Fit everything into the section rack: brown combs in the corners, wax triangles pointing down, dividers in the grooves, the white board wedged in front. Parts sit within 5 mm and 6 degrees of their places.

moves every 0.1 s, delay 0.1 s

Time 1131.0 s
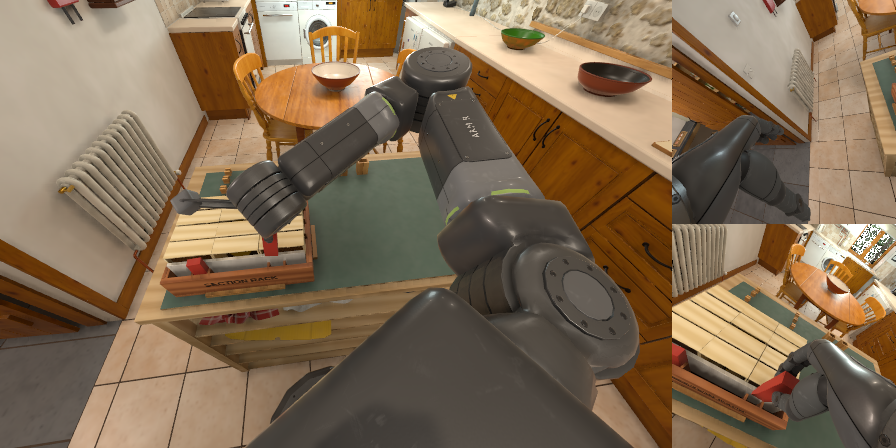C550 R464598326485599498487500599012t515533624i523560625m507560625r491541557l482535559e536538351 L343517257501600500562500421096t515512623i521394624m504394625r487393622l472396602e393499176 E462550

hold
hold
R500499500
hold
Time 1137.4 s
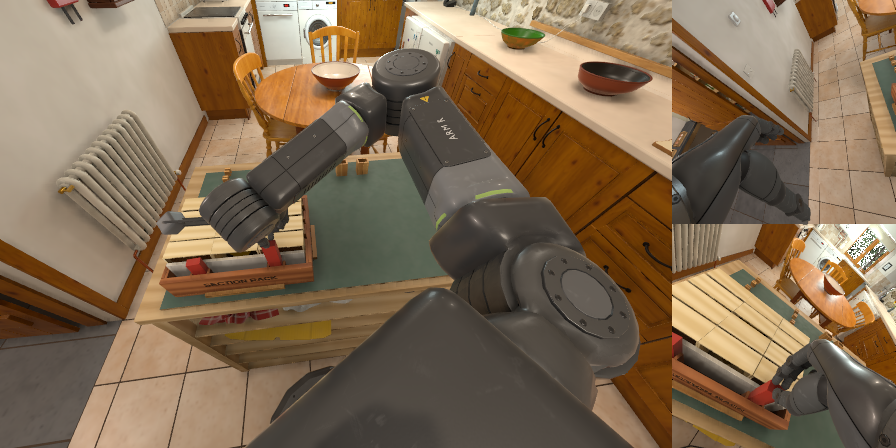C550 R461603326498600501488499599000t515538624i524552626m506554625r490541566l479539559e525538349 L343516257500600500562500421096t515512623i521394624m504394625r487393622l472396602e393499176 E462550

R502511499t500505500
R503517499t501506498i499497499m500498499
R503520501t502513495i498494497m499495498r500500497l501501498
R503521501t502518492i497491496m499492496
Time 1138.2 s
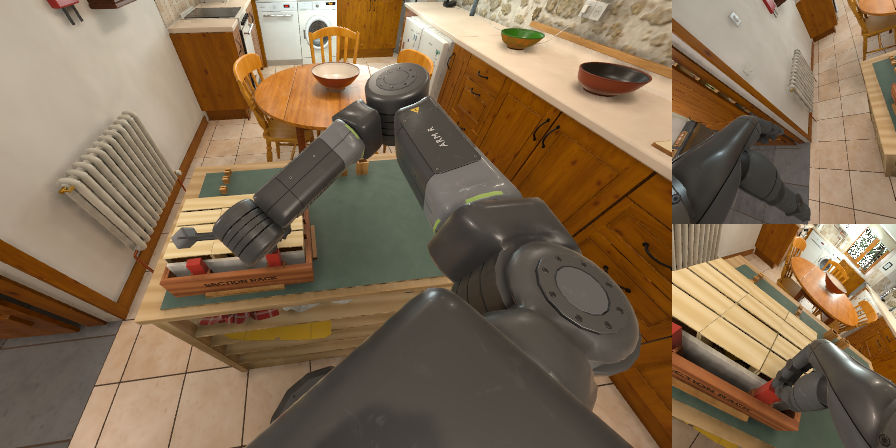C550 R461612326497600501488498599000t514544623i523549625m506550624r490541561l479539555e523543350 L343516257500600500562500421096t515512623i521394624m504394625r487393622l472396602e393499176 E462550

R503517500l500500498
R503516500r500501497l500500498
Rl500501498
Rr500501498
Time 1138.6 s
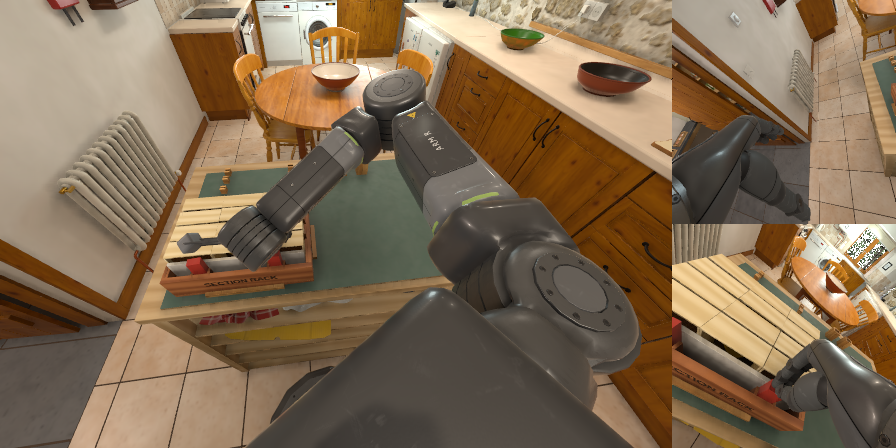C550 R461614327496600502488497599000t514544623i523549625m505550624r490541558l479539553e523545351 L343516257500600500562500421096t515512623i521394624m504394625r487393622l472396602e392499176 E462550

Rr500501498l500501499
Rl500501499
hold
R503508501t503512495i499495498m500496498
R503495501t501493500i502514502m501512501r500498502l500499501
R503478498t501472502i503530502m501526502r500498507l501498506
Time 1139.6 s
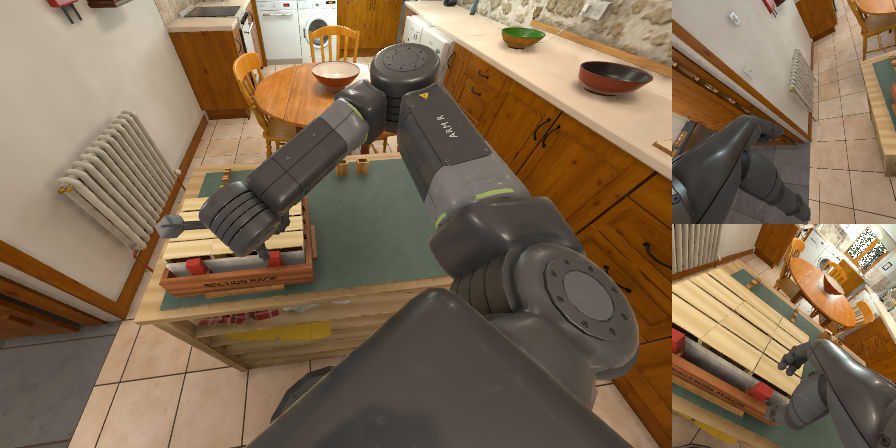C550 R462599322497600501488499599055t515511625i524581626m506582625r490540562l479539558e524536348 L343516257500600500562500421096t515512623i521394624m504394625r487393622l472396602e393499175 E462550

R505474475r500500502e487464485
R504484484r500500502e492477489
Rr500500502
R502498499500500500500
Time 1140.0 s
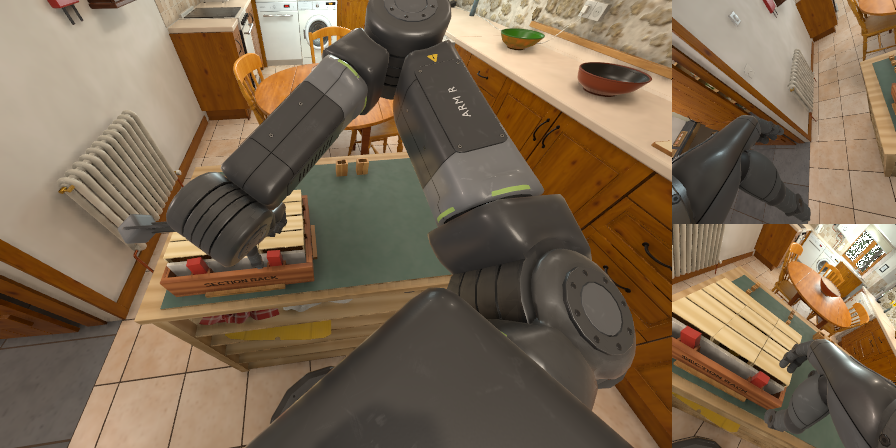C550 R463590314498600501488499599062t515508624i523585625m506585625r490540565l479539559e519519343 L343517257500600500562500421096t515512623i521394624m504394625r487393622l472396602e393499176 E462550

hold
hold
hold
hold
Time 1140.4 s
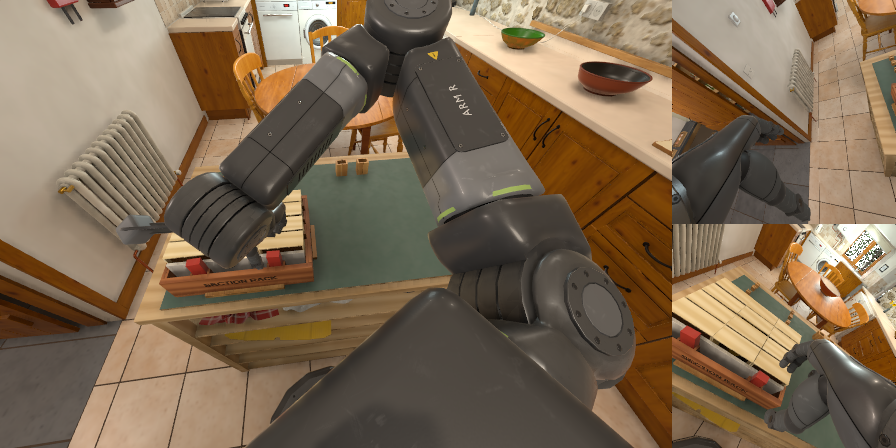C550 R463590314498600501488498599062t515508624i523585625m506585625r490540566l479539559e519519343 L343516257500600500562500421096t515512623i521394624m504394625r487393622l472396602e393499176 E462550

hold
hold
hold
hold
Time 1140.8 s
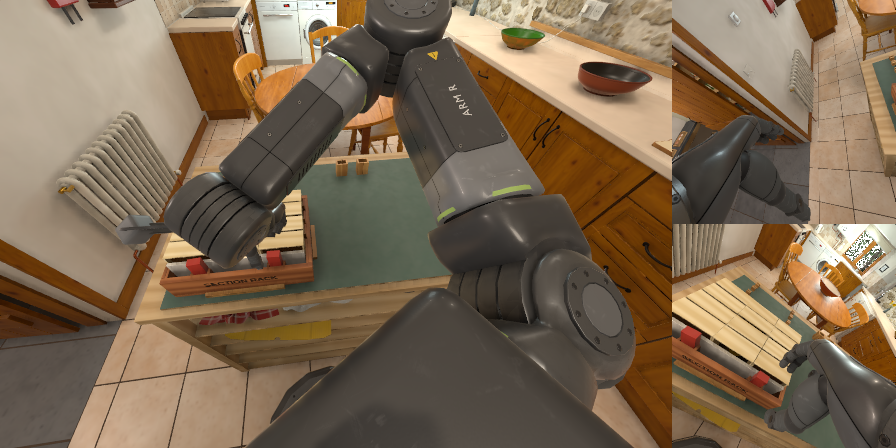C550 R463590314498600501488498599062t515508624i523585625m506585625r490540566l479539559e519519343 L343516257500600500562500421096t515512623i521394624m504394625r487393622l472396602e393499176 E462550

hold
hold
hold
hold
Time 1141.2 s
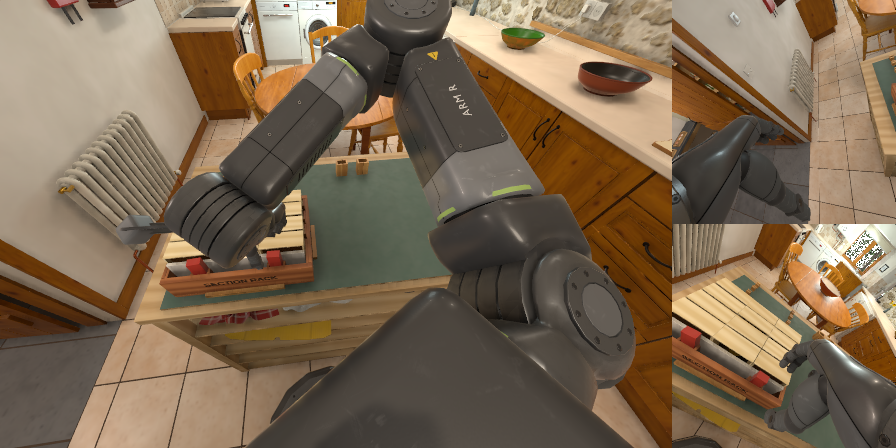C550 R463590314498600501488499599062t515508624i523585625m506585625r490540566l479539559e519520343 L343516257500600500562500421096t515512623i521394624m504394625r487393622l472396602e393499176 E462550

done
